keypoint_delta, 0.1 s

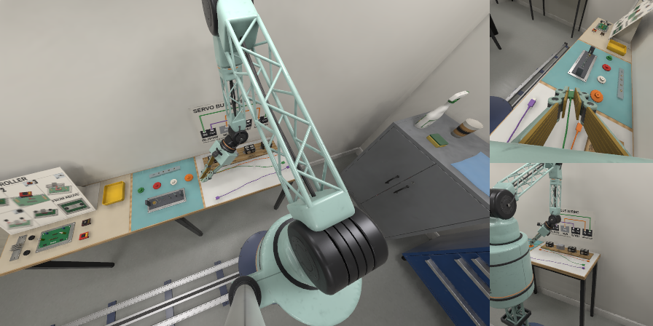R -238 857 439, -60 70 -38, -62 -11 78, 15. Base. Head -17 58. Camera 968, 0 85 53, 100 0 0

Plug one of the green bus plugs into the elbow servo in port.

R478471513532528522545530493 B500500500
